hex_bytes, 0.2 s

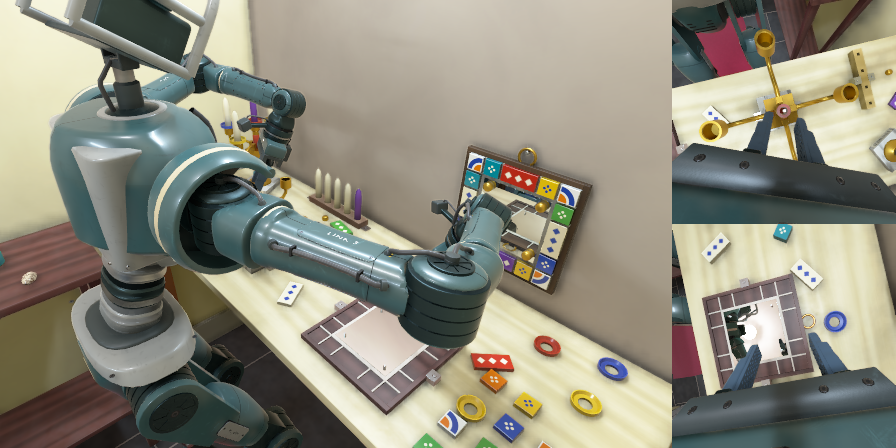R 195 556 680, -28 91 31, 75 0 66, 67. L -189 482 965, -40 91 -10, -25 -1 97, 31. Base. Camera 707, 1 53 85, 100 -1 0

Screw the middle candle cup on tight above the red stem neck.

80080080080080080064577288361B8DC76E5F5B84800800800
